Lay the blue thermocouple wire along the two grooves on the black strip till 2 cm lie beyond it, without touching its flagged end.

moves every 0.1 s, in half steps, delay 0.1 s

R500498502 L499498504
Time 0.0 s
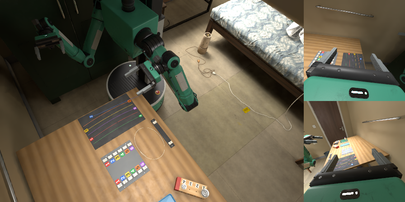C559 R383694431539506408408503461110e395775498 L486691387418529450449503586110e571758407

R500496502 L499496504
R501490504e500492500 L502490502e500492500
R501482504e502484500 L502480502e500484502
R501472504e502474500 L501472504e500476502
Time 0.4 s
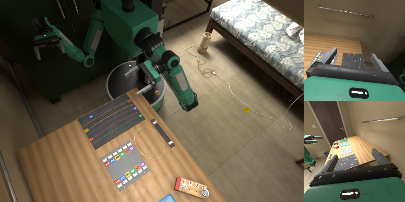C559 R383692431539506408408503461110e395774498 L486689387418529450449503586110e571756407

R500466502e502466500 L499466504e500470502
R500458502e500460500 L499458504e500462500
R500450502e498454498 L500450502e500452498
R501444504e495450495 L502444502e503446495
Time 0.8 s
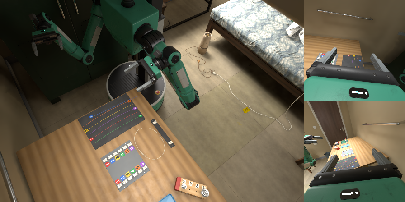C559 R383684431539506408408503461110e395765497 L486680387418529450449503586110e571748406

R501450504e497454497 L501448504e503452497
R499454504e498458500 L501452504e500456498
R500456502e500458500 L500456502e500460500
R500460502e502460500 L500460502e500464502
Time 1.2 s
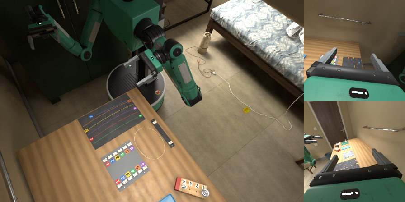C559 R383673431539506408408503461110e394755497 L486670387418529450449503586110e571737406

R501460504e502462500 L499458504e500462502
R501458504e502460502 L501458504e500462502
R499456504e500458500 L501456504e500460502
R500458502e502460500 L499458504e500462502
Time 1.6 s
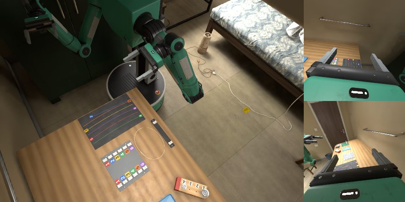C559 R383665431539506408408503461110e394747497 L486662387418529450449503586110e571729406

R502456502e500458500 L500454502e500458500
R501456504e500458500 L502456502e500460502
R499454504e500456500 L501454504e500458500
R499456504e502458500 L499456504e500460502
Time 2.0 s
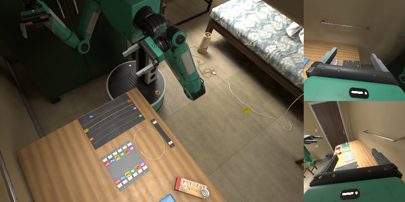C559 R383656431539506408408503461110e394738497 L486652387418529450449503586110e571720406

R499454504e502456500 L499454504e500458502
R501454504e500456500 L501454504e502456502
R502452502e498456498 L501452504e502454500
R502456502e500458500 L499456504e500460500
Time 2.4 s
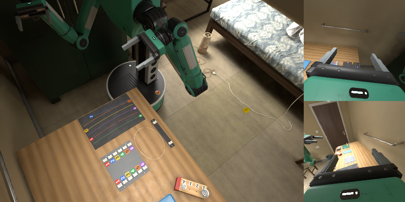C559 R383646431539506408408503461110e394728497 L486643387418529450449503586110e571710406

R499458504e502458500 L500456502e498460500
R499458504e502458500 L502456502e500460502
R499456504e500458500 L501456504e500460502
R501454504e500458500 L501454504e500458500
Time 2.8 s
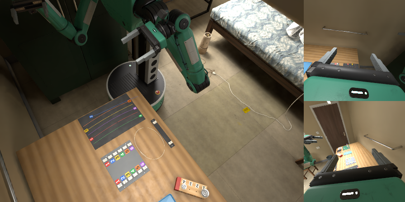C559 R383637431539506408408503461110e394719497 L486634387418529450449503586110e571701406

R501454504e500458500 L499454504e500458500
R501456504e502458500 L499456504e500460502
R499456504e500458500 L499454504e500458502
R499456504e500458500 L501454504e500458502
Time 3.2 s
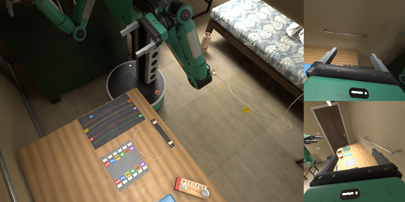C559 R383628431539506408408503461110e394710497 L486625387418529450449503586110e571692406

R500458502e502458500 L501456504e500460502
R502462502e503462503 L501464504e499468506
R501470504e505468505 L499470504e498476510
R499478504e503478503 L499478504e499482506
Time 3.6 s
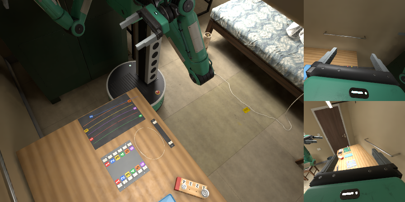C559 R383621431539507408408503461110e395702498 L486617387418529450449503586110e571685407

R499486504e502488500 L499486504e500490502
hold
hold
hold
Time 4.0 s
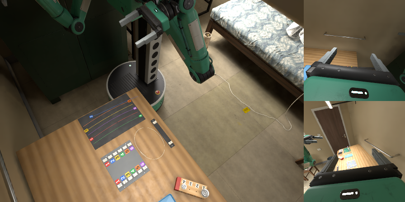C559 R383619430539506408408503461110e395700498 L486616387418529450449503586110e571683407

hold
L488510498503498497460
L474526488508498493460
L459546481513498488464
L450564477517496485500
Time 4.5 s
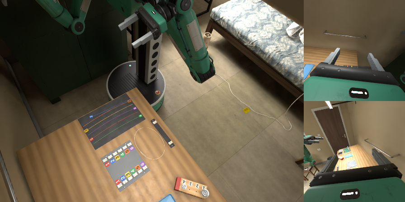C559 R383619431539506408408503461110e395700498 L482620385420533451448502586070e572682407

L440586475518494481500
L436604476519492477500
L438618483520492476500e522458492
L444626492518492475500e521452490
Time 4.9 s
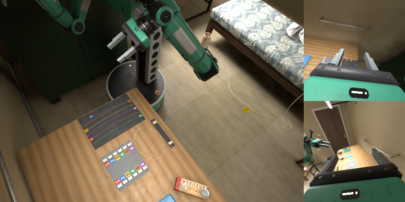C559 R383619431539506408408503461110e395700498 L469640379428551453444498583066e576675406

L454632503516492475500e515452487
L465634511514492474500e510444482
L476636517514494474500
L484638525512496474500
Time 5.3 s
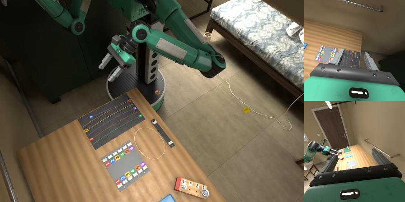C559 R383619431539506408408503461110e395700498 L460668379442568456440499580066e578664403

L495634532509496475500e489448473
L506630538507498475500e479506485
L515628546507500475500
L521628554507500475500e483558505
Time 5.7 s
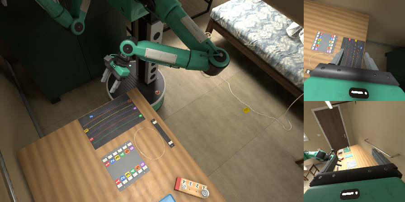C559 R383619431539506408408503461110e395700498 L459697385456581460438505578066e575663400

L534624560507502475500e491546512
L543618566505502477500e501548523
L551610570505504478500
R501498504 L555602569507504479500
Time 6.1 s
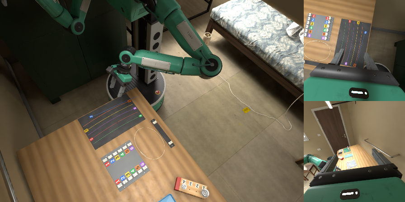C559 R383619431539506408408503461110e395700498 L467723397471589464440512579066e575673404

L554584563506504481500
L548566555503504484500
L538546545502504488500
L528530532502502492500
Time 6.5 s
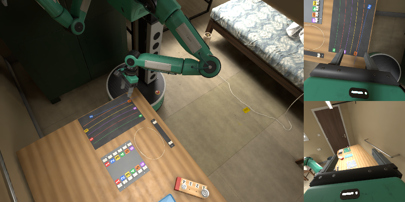C559 R383619431539506408408503461110e395700498 L477741409481593468445517582066e578677410

L517516518
L507504508
hold
hold
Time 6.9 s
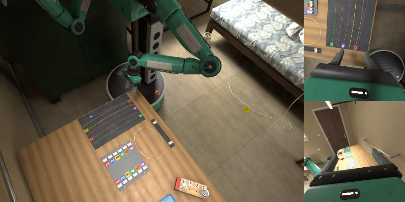C559 R383619431539506408408503461110e395700498 L480744412483593468446518582066e579677411

hold
hold
L501496504
hold
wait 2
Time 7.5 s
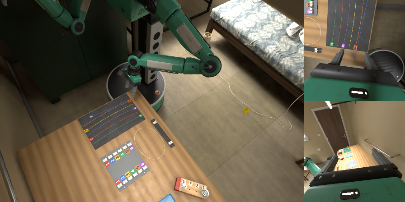C559 R383619431539506408408503461110e395700498 L480744413483593468446518582066e579676410

L503506505505502497460
L507514506509502494460
L510522508514502491460
L512530509519504490475
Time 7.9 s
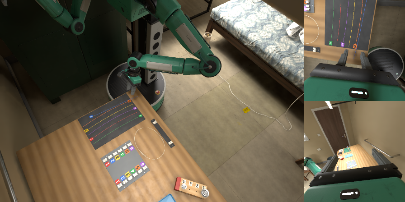C559 R383619431539506408408503461110e395700498 L482747413487596474447515584022e579677410

L514536509523504488500
L518538510525504487500
L518536512523504487500
L514530509521504490500
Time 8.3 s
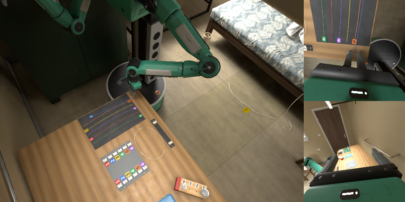C559 R383619431539506408408503461110e395700498 L485755415495600492451505587015e577677409

L509528506514504493500
L505528503509502494500
L500528502
L498526502
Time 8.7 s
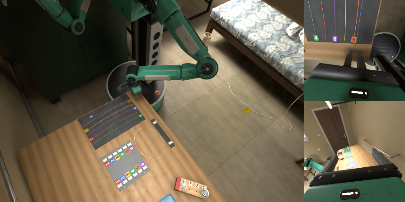C559 R383619431539506408408503461110e395700498 L486761415500600500453500588015e575681410

L496524501500500500500
L496522501
L494514511500498500500
L490502520500496500500
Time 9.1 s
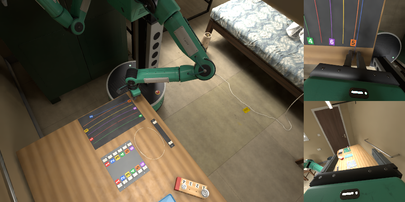C559 R383619431539506408408503461110e395700498 L485766416500600500452500588015e574685412

L487496524500496500500
L487496524500494500500
L490494520498494500500
L488488516498494500500
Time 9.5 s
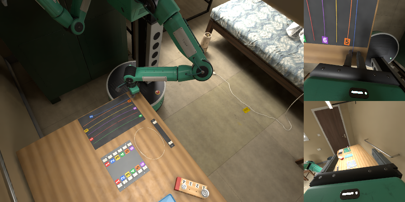C559 R383619431539506408408503461110e395700498 L482766420500600500449500586015e573689414

L486482507500496500500
L483480494500496500500
L474484480500496500500
L463486470500494500500
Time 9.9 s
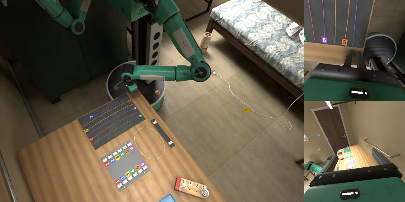C559 R383619431539506408408503461110e395700498 L478762419500600500446500584015e570692413

L460488467
L462490467500496500500
L469492475500496500500
L479492481
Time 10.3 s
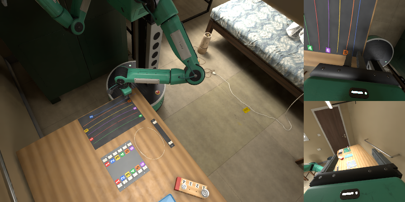C559 R383619430539506408408503461110e395700498 L471761412500600500443500582015e563696411

L488494491
hold
hold
L502498502
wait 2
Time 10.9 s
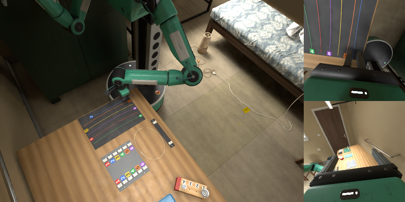C559 R383619431539506408408503461110e395700498 L469760410500600500443500582015e562697411

L491496492500498500497
L481496484500496500497
L479502483
L484512488500498500500
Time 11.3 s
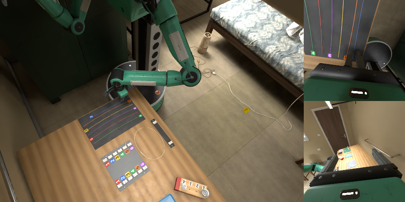C559 R383619431539506408408503461110e395700498 L466760407500600500442500581012e559699410

L491520494
L497524497
L496522499
L496520501
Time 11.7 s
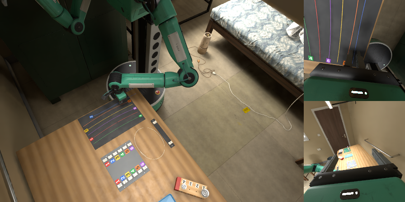C559 R383619431539506408408503461110e395700498 L465765406500600500441500581012e557701411

L498510502
hold
hold
L500504502500500500488
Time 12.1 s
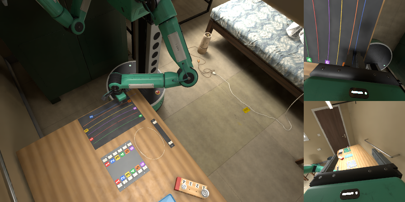C559 R383619431539506408408503461110e395700498 L464766406500600500441500581012e557701411

L500502502
L500500502
L500500502
hold
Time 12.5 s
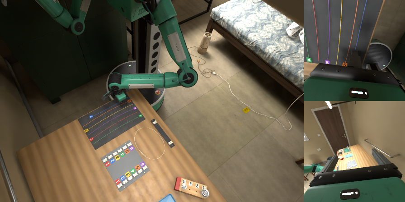C559 R383619431539506408408503461110e395700498 L464766406500600500441500581000e557701411

L500498502
L500486502
L500472502498500502500
L500458502493500505500
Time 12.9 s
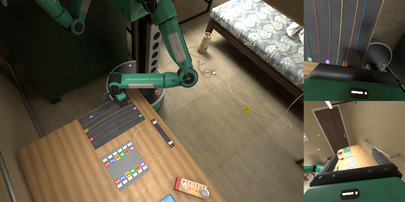C559 R383619430539506408408503461110e395700498 L464763406500600500441500581000e557700411

L500454502488500508500
L500452502483500511500
L500452502481500514500
L500458500481500514500
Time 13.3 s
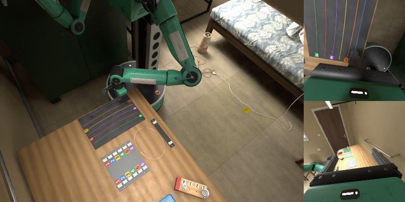C559 R383619431539506408408503461110e395700498 L464753406492599489441504581000e562696410

L502464502483500511500
L500472502488500508500
L500480502491500506500
hold
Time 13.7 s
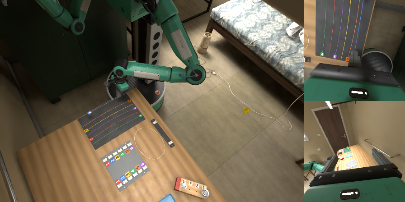C559 R383619431539506408408503461110e395700498 L464748406485597479440508580000e565693410

hold
hold
hold
hold
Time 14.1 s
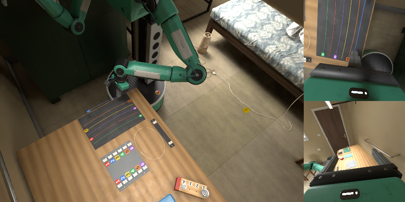C559 R383619431539506408408503461110e395700498 L464747406485596479440508580000e565693410

hold
hold
hold
hold
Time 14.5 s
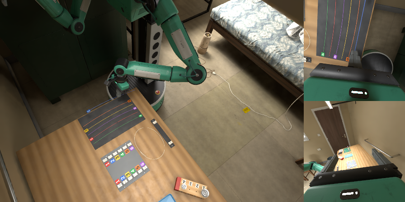C559 R383619431539506408408503461110e395700498 L464747406485597479440508580000e565693410

L507496497500494500500
L515496489500488502500
L525494481499480504500
L532494476499474504500
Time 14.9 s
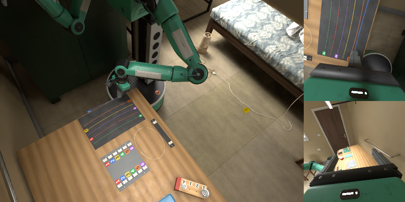C559 R383619431539506408408503461110e395700498 L467747403485596478434507575000e568690410

L537492469499468506500
L540492464499464506500
L543492462501462506500
L545492462501460506500
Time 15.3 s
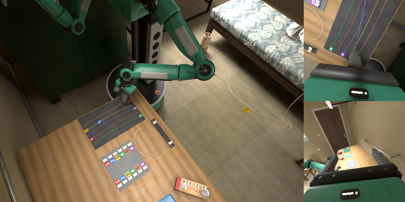C559 R383619431539506408408503461110e395700498 L475746395487596474417504555000e575683411

L545492462499460506500
L544492464499462506500e528478514
L545492462499462506500
L547494461501462504500
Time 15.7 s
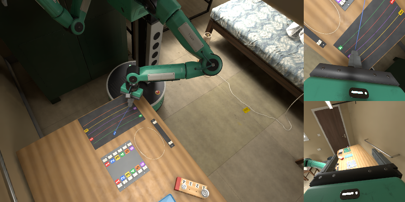C559 R383619431539506408408503461110e395700498 L485745387490595471404499529000e581677414

L548496459501462504500
L550498459503462505500
L552500458507462504500
L554504458510462502500
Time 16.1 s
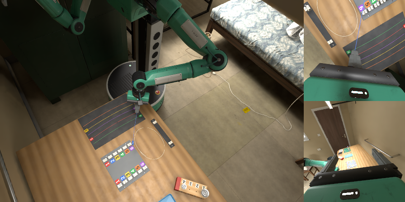C559 R383619431539506408408503461110e395700498 L495745377495596473400495501000e586675418

L554508456512462502500
L555510454514464503500
L555510454516464501500
L553510454516464501500e497502497
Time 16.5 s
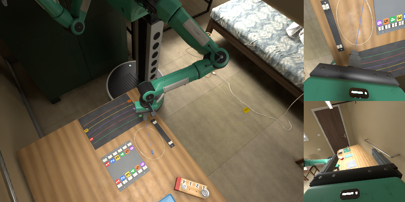C559 R383619431539506408408503461110e395700498 L507747367499599483404495474000e588676421

L553510454516466501500
L552512456516466501500
L549512461514470501500
L543512470512474502500
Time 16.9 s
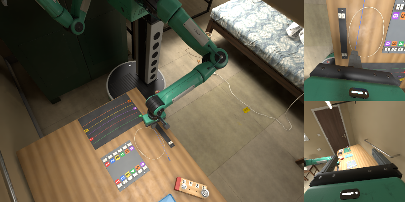C559 R383619431539506408408503461110e395700498 L517750357501600495413498451000e586677420

L541520488508480502500
L538528502504488499500
L536532514502494498500
L531532519
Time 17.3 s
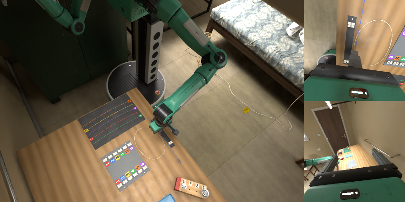C559 R383619431539506408408503461110e395700498 L526756356500600500419501442000e587679423

L524528521
L521522519
L512512511
hold
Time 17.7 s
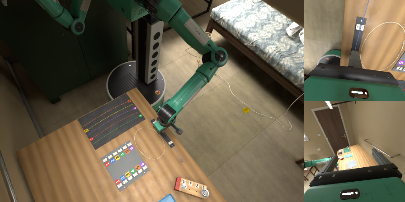C559 R383619431539506408408503461110e395700498 L530761359500600500419500442000e589681427

hold
hold
hold
hold
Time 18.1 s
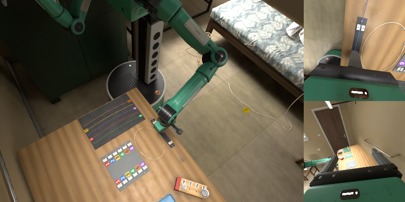C559 R383619431539506408408503461110e395700498 L530762359500600500419500442000e589681427

hold
hold
hold
L500502502
L500506500
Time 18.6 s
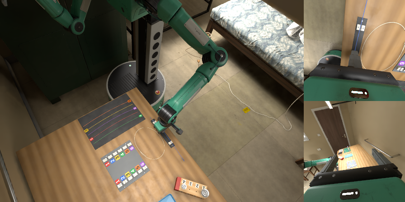C559 R383619431539506408408503461110e395700498 L530762359501600500419500442000e589681426

L500508500
L500506502
L500506502
L500506502
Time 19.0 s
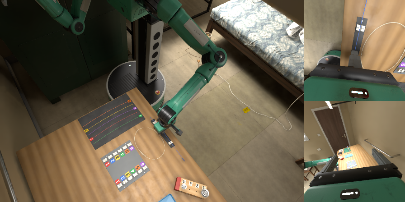C559 R383619431539506408408503461110e395700498 L530764359501600500419501442000e588682426

hold
hold
hold
hold
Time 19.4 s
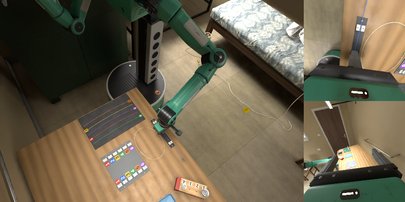C559 R383619431539506408408503461110e395700498 L530765358501600500419500442000e588682426

L500498502500500500538
hold
hold
hold
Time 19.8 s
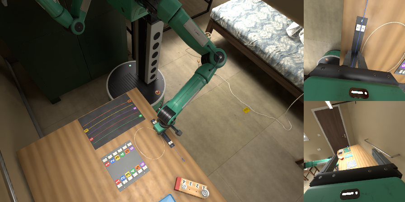C559 R383619431539506408408503461110e395700498 L530765358500600500419501442038e588682426

hold
hold
hold
hold
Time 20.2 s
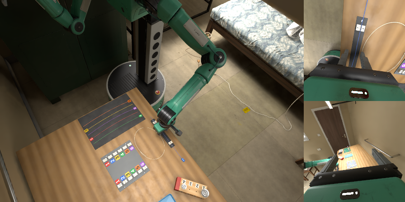C559 R383619431539506408408503461110e395700498 L530765358501600500419501442038e588682426

L502488502
L502472502
L496452507496502499500
L491434514493502496500
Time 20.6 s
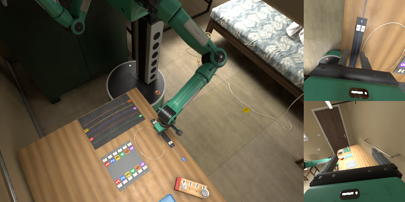C559 R383619430539506408408503461110e395700498 L530761358501600500419500442038e589680427

L482424527488500491500
L473420539481500484500
L470424543477500483500
L471432539481500486500
